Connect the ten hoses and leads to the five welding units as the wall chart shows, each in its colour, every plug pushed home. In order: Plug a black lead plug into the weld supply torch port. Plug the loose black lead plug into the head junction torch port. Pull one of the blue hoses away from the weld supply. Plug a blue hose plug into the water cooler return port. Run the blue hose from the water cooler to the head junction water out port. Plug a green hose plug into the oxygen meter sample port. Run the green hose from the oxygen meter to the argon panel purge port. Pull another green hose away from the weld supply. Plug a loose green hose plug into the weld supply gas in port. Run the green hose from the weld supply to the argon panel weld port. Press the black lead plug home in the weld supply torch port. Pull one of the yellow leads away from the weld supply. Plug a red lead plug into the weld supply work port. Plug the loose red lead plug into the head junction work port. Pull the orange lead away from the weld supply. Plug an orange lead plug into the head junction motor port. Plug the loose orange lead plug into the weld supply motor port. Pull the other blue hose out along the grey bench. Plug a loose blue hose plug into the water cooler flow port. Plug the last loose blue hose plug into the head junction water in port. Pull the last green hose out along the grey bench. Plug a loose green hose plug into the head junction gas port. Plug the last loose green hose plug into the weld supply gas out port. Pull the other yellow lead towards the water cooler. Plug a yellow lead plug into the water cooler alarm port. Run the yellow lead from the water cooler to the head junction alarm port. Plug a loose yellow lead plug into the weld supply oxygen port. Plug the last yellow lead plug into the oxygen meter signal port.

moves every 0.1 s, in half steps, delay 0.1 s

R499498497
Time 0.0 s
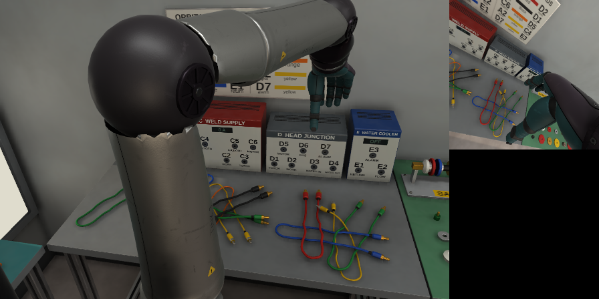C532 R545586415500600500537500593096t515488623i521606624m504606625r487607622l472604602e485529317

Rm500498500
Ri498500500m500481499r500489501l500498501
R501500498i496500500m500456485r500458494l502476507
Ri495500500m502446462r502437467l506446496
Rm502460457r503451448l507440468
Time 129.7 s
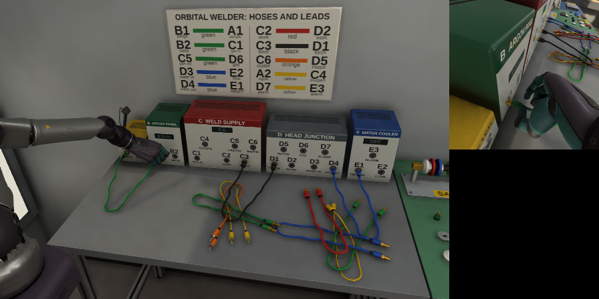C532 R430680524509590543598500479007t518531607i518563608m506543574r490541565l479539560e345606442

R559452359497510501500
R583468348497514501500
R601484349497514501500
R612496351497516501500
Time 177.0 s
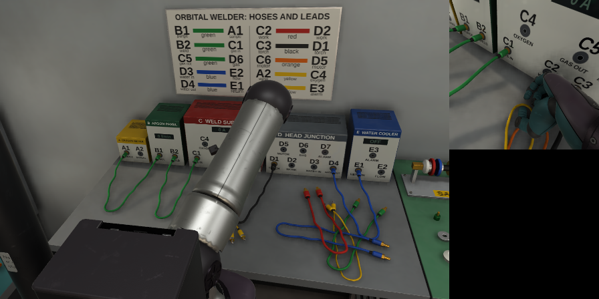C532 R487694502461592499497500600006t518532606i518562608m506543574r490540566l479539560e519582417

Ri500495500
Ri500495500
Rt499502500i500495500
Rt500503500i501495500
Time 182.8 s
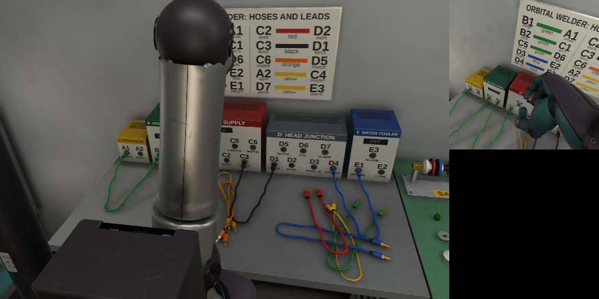C532 R473605484460589519513485598008t517531606i518563608m507544574r490540565l478539559e490533364

R505524496470512502500t501501500i500499500
R505560496475524502500
R502600497478542505500
R503632495480558506500
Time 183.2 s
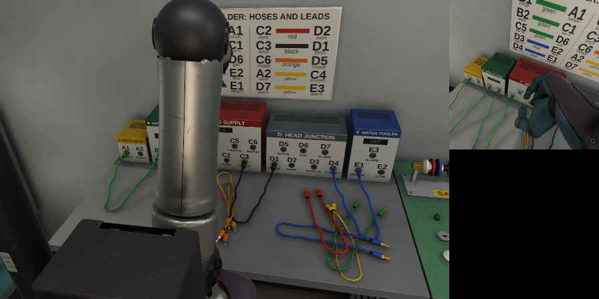C532 R474611484459591507522502598007t518531607i518563608m507544575r490540566l478539559e488533368

R501646496480572508500
R502646494485578509500
R501640496488580507500
R502634494492580504500
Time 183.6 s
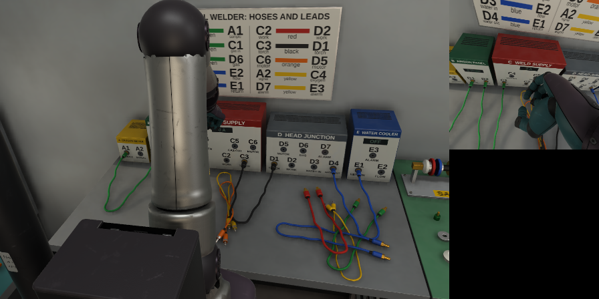C532 R474634483459590513556514582007t518531607i518563608m507544575r490540566l478539559e481536377

R501634496497582501500
R502640497502588497500
R511636512505592492500e286630578
R525620545508594484500e300668582
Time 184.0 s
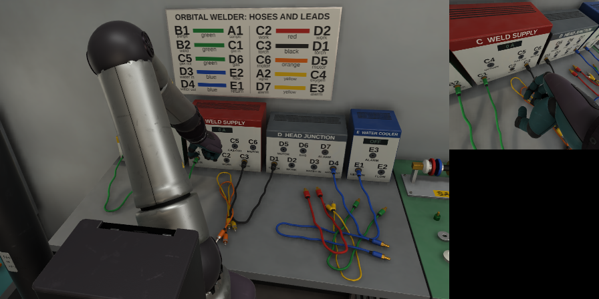C532 R474658483467590527586517548007t518531607i518563608m507544575r490540566l478539559e458544390

R539602578509592479500e341694589
R550588607506586476500e396706600
R545578606503572478500
R535572585502552482500
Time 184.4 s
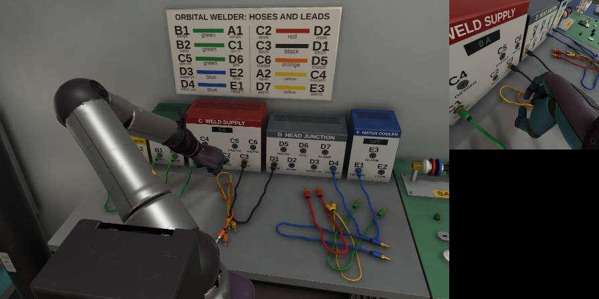C532 R481674497494591540600506501007t518531607i518563608m507544575r490540566l478539559e431572404

R523558556500532488500
R513538528
hold
hold
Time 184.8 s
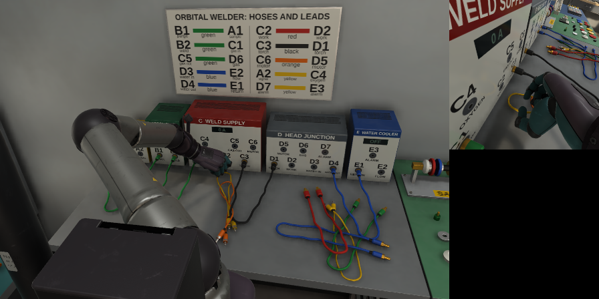C532 R485683506507591540598500483007t518531607i518563608m507544575r490540566l478539559e429592415

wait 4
R500496500
hold
hold
hold
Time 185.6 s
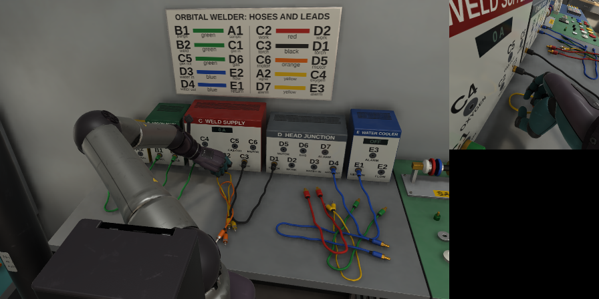C532 R485683507508591540598499482007t518531607i518563608m507544575r490540566l478539559e429594415

R504512508
R507526519
R508542524
R508548524
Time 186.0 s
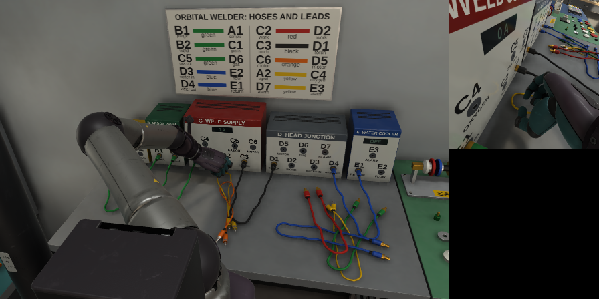C532 R486685509508591540598499482007t518531607i518563608m507544575r490540566l478539559e430595416

R506548516502500501500
R503544509
R503530502
hold
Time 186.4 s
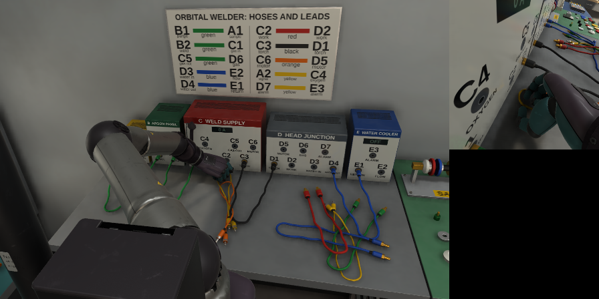C532 R487693512508591540598500482007t518531607i518563608m507544575r490540566l478539559e432602420

R501504498
hold
Rt499500500
hold
Rt499504500i500495500
hold
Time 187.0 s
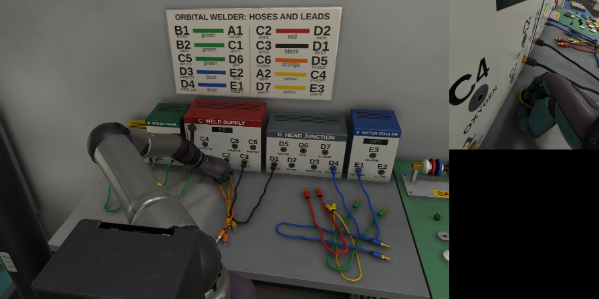C532 R487694512507591541598500482006t518532606i518562608m507544575r490540566l478539559e433604420

Rt500504500i501495500
Ri501495500
Ri501495500
Rt499502500i500495500
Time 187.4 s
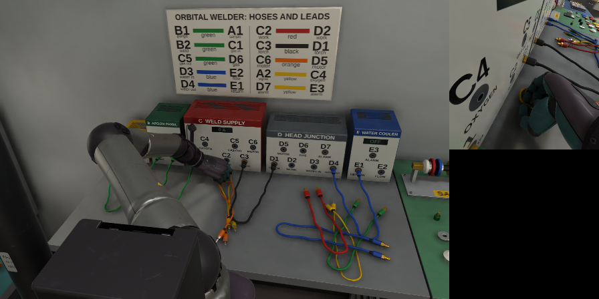C532 R487694512507591541598500482000t518536606i519556608m507544575r490540566l478539559e433604420

Rt499497501i500495500
Rt500497500i501495499
Ri501495498
Rt500502500i500499499m499500499
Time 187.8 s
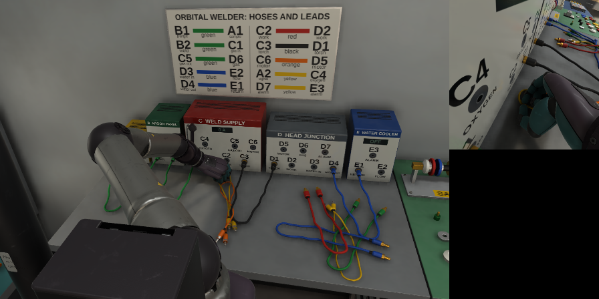C532 R487694512508591541598500482000t518534606i519551608m507544575r490540566l478539559e433604420

Rt500506499i500497498m500500498r500500498l501500499
Rt500509497i501494496m500500497r500500497l501500497
Rt501508496i502493495m500500497
R501492498t501508496m500500497r500500497l501500497
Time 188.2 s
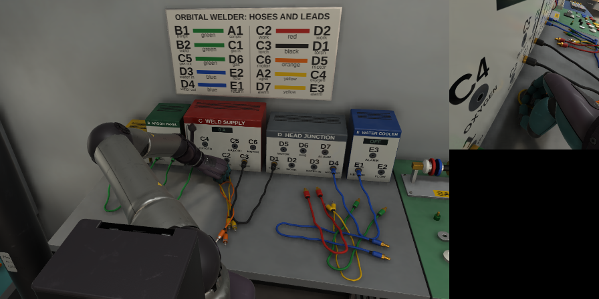C532 R487694512507591541598500482000t518536606i519551608m507544573r490540564l479539558e433604420

R501482498m500500497r500500497
R501466498m500500497r500500497l500501498
R502452497t500505498i501495497m500500497r500500497l500500498
R502444497t500503499i500497498m500500497l500500498
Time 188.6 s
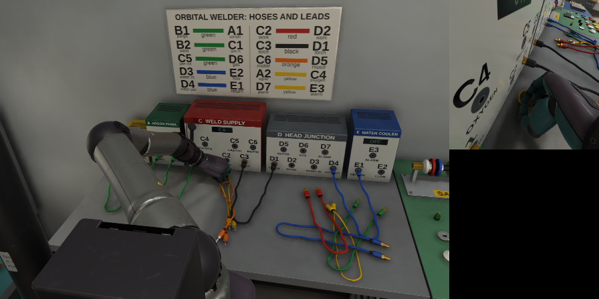C532 R486692512507591540598500482000t518537606i519551607m507544569r490540561l479540555e432602420

R502444497m500500497r500501498l500501498
R501460498i501496498
hold
Rr499501500
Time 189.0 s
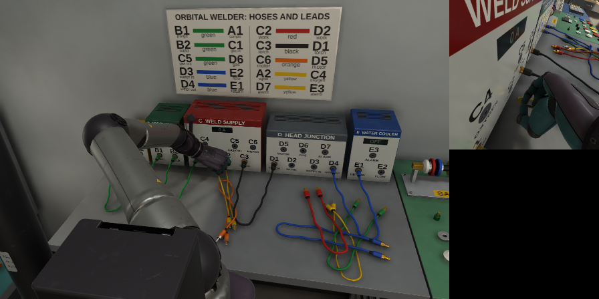C532 R487684512507591541598500482000t518536606i519551608m507544565r491541558l479541552e432597418

hold
hold
hold
hold
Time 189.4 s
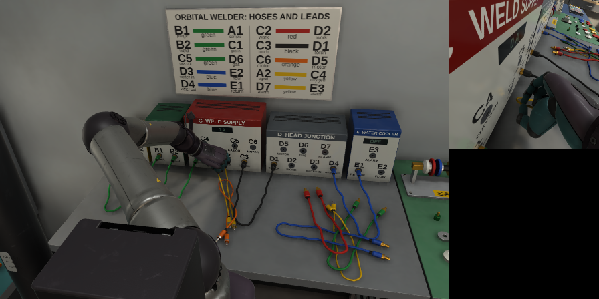C532 R487683512507591540598500482000t518536606i520551608m507544565r490542558l479541552e432596418

R490484479t500505498i500495497
R477468459i501494497m500501499r500501499
R460450433t500506497r500501498l500501499
R449438417i501494496m500501498
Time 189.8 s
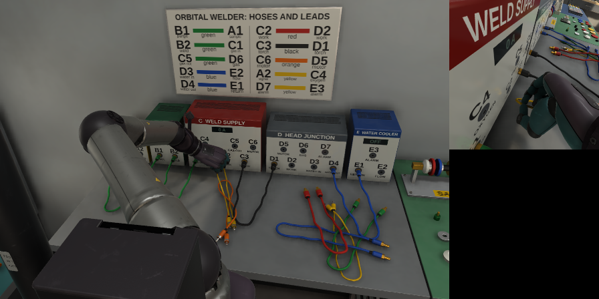C532 R485681510507591541598500482000t518536606i519551608m507544565r490542558l479541552e431594416

R441434408t501507497i501493496
R433436406t501509496i501492495
R428440410t501510495i502491494r500501499
R423446413t501511494i502490493e456442414
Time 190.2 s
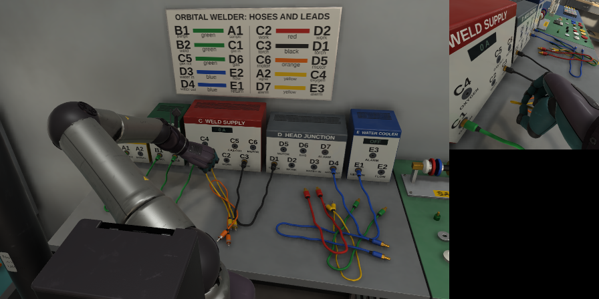C532 R476672496507591541598500482000t518536606i519550608m507545563r490542557l478542551e422582403

R418450417t501512494i502489492
R418452420t502513493i503488491
R424448426t501512494i502489492
R433442434t502513493i503488492
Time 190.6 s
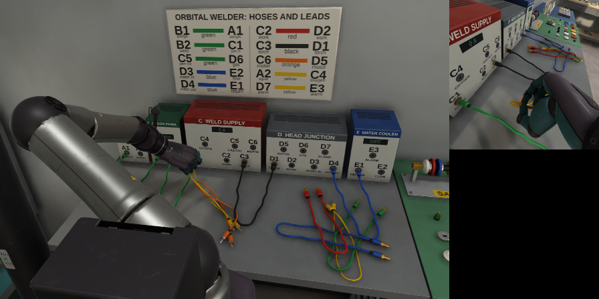C532 R463663483507591541598500482000t517537606i519550608m507545563r490543556l478542551e415574389

R447434446t502512494i503489493
R459430456t501511494i502490493
R471426467t502512493i503489492
R480428472t501511494i502490493
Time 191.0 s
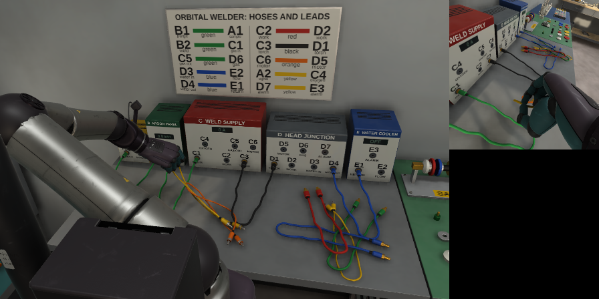C532 R453653474507591541598500482000t517537606i519550608m507545563r490543556l478542551e414567377

R485428478t501507497i502493496l500500499
R490426479t501506497
R495422482i502494496
R502422482
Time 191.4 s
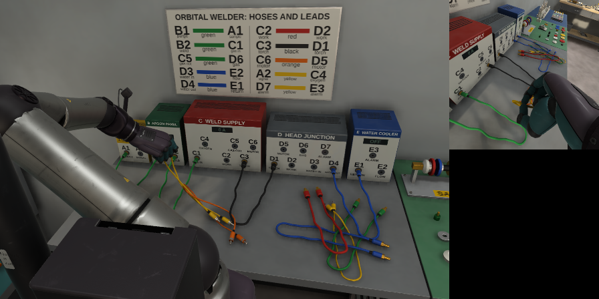C532 R450642470507591541598500482000t517537607i519550608m507545563r490543556l478542550e416560371

R510420485
R520420487i497495496
R528420490
R535420490
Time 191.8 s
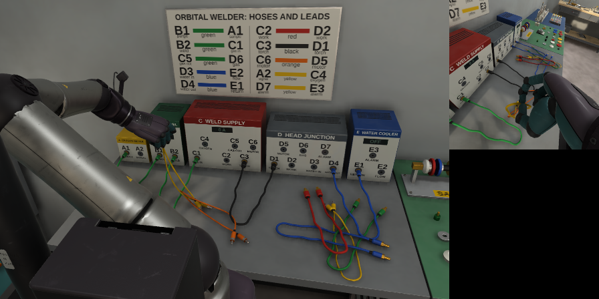C532 R451629468507591541598500482000t519536607i524550608m507545563r490543556l478542550e420554366

R539420492i499494496
R539420492
R538420494i498494496
R533422493
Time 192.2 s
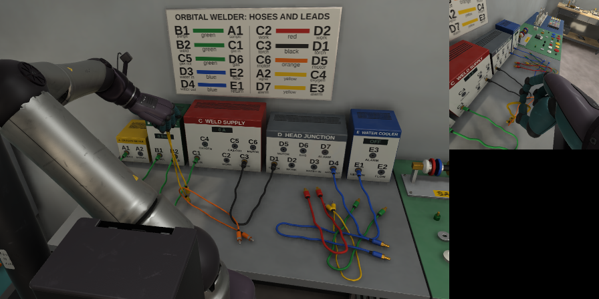C532 R457617467507591541598500482000t519536606i524550608m507545563r490543556l478542550e426549363

R530422494
R525424495
R520428494t501508496i502492495l500500501
R516436494t501507497i502494496
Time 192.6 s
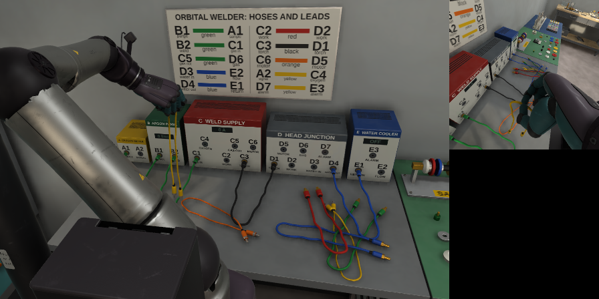C532 R461604466507591541598500482000t518537606i519550608m507545563r490543556l478542550e431544360

R512456496
hold
R504490498i497495496
hold
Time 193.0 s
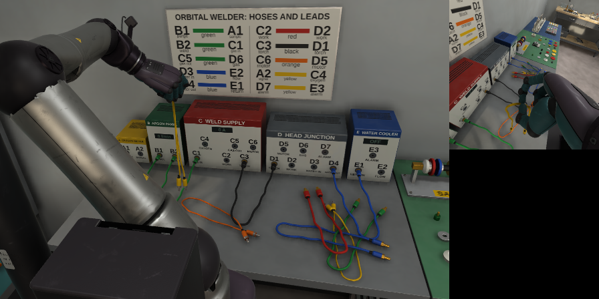C532 R463596466507591540598500482000t519536607i524550608m507545563r490543556l478542551e434542359

hold
Ri498494496
hold
hold
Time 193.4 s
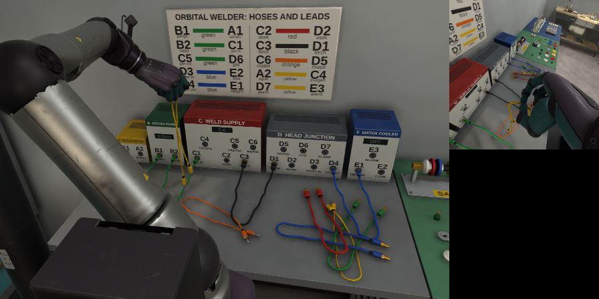C532 R463596466507591540598500482000t518537607i521551608m507545563r490543556l478542551e434542359

hold
hold
hold
hold
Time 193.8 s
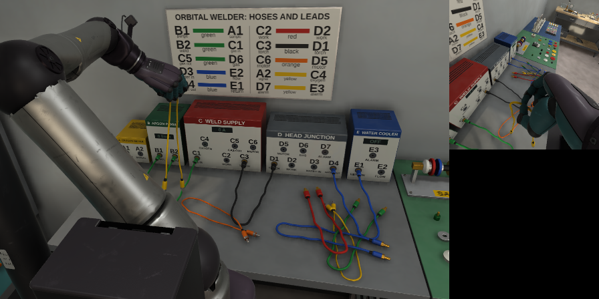C532 R463596466507591541598500482000t517537607i519551608m507545563r490543556l478542551e434542359

hold
hold
hold
hold
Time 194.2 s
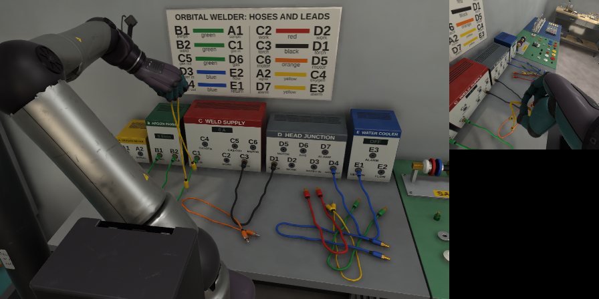C532 R463596466507591541598500482000t517537607i519551608m507545563r490543556l478542551e434542359

hold
hold
hold
hold
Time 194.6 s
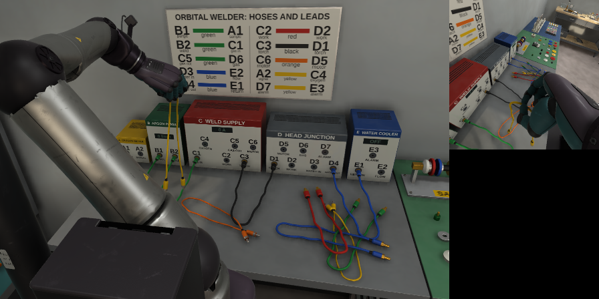C532 R463596466507591541598500482000t517537607i519551608m507545563r490543556l478542551e434542359

hold
hold
hold
hold
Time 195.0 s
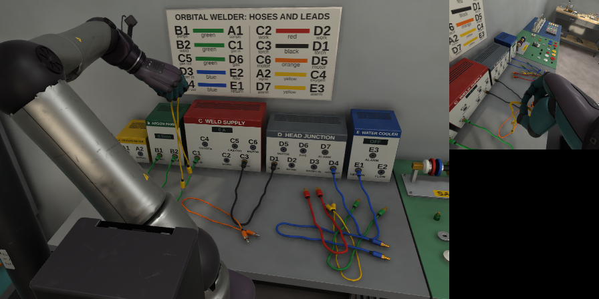C532 R463596466507591541598500482000t517537607i519551608m507545563r490543556l478542551e434542359

hold
hold
hold
hold
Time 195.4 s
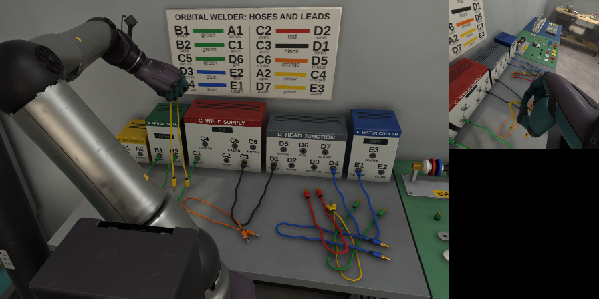C532 R463596466507591541598500482000t517537607i519551608m507545563r490543556l478542551e434542359

hold
hold
hold
hold
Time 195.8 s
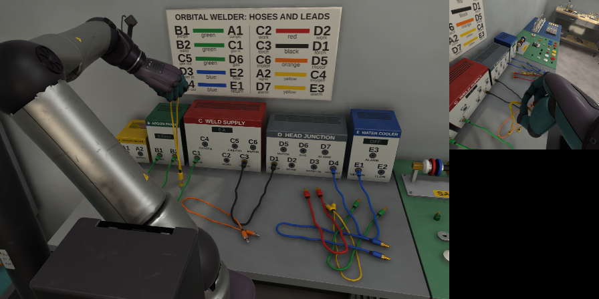C532 R463596466507591541598500482000t517537607i519551608m507545563r490543556l478542551e434542359

hold
hold
hold
hold
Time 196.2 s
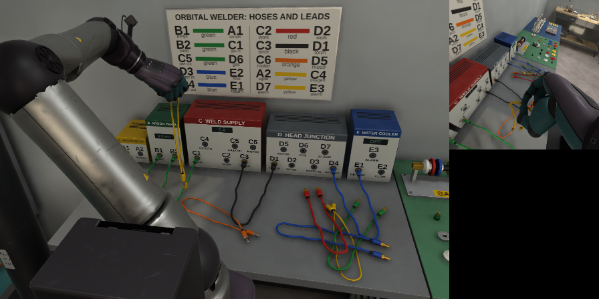C532 R463596466507591541598500482000t517537607i519551608m507545563r490543556l478542551e434542359

hold
hold
hold
hold
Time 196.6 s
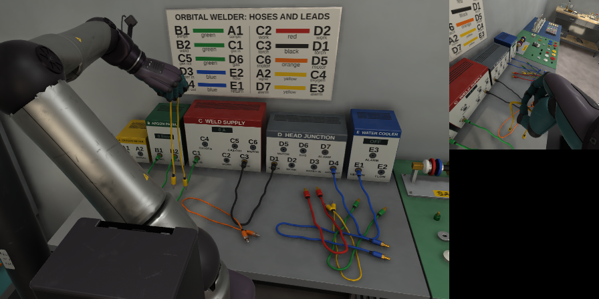C532 R463596466507591541598500482000t517537607i519551608m507545563r490543556l478542551e434542359

hold
hold
hold
hold
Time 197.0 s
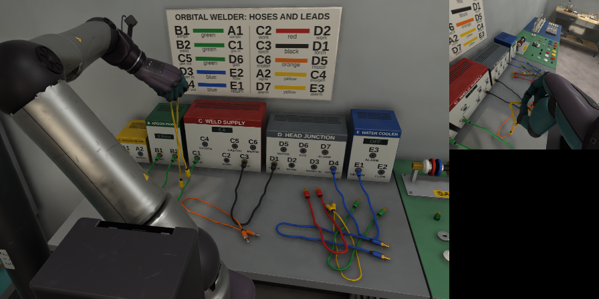C532 R463596466507591541598500482000t517537607i519551608m507545563r490543556l478542551e434542359

hold
hold
hold
hold
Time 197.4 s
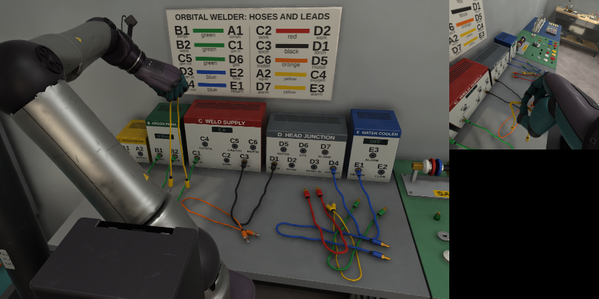C532 R463596466507591541598500482000t517537607i519551608m507545563r490543556l478542551e434542359

hold
hold
hold
hold
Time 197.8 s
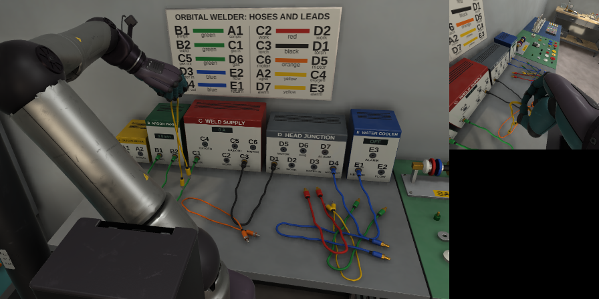C532 R463596466507591541598500482000t517537607i519551608m507545563r490543556l478542551e434542359

hold
hold
R492498497500502500500
R482498498
